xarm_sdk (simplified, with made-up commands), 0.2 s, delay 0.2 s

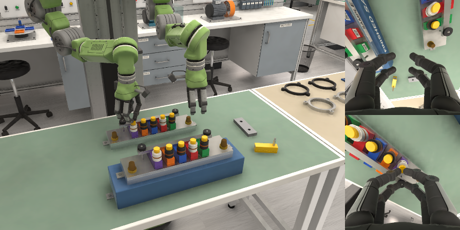R 347 -42 104, -2 -3 -100, 64 -77 1, 3, tips 18 -10 146, 18 9 144, -18 10 146, -18 -10 146. L 469 174 167, 2 6 -100, -96 29 0, 29, tips 19 22 147, 18 -23 146, -18 -22 146, -18 23 147. Base. Camera 1269 -232 680, -79 31 -52, 37 93 0
right.set_servo_cartesian([346.7, -41.7, 104.3, 179.5, 1.7, 40.0])
right.set_gripper_position(20)
right.move_thumb(18.1, -9.6, 146.3)
right.move_index(18.4, 9.3, 144.1)
right.move_middle(-18.4, 10.0, 146.4)
right.move_ring(-18.4, -10.0, 146.3)
left.set_servo_cartesian([468.8, 173.6, 166.6, -179.7, 3.9, -107.0])
left.set_gripper_position(197)
left.move_thumb(19.0, 22.4, 146.6)
left.move_index(18.4, -22.8, 146.1)
left.move_middle(-18.4, -22.5, 146.4)
left.move_ring(-18.4, 22.7, 146.6)
base.move(0.0, 0.0, 0.0)

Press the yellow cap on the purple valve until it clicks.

right.set_servo_cartesian([340.4, -44.6, 83.3, 180.1, 4.0, 40.2])
right.set_gripper_position(0)
right.move_thumb(19.1, -7.8, 148.1)
right.move_index(18.4, 1.3, 146.2)
right.move_middle(-18.4, 9.4, 146.1)
right.move_ring(-18.4, -9.9, 146.4)
left.set_servo_cartesian([470.5, 174.0, 166.0, -179.9, 3.8, -107.0])
left.set_gripper_position(195)
left.move_thumb(18.9, 22.5, 146.6)
left.move_index(18.4, -22.5, 146.1)
left.move_middle(-18.4, -22.6, 146.3)
left.move_ring(-18.4, 22.9, 146.9)
base.move(0.0, 0.3, 0.0)
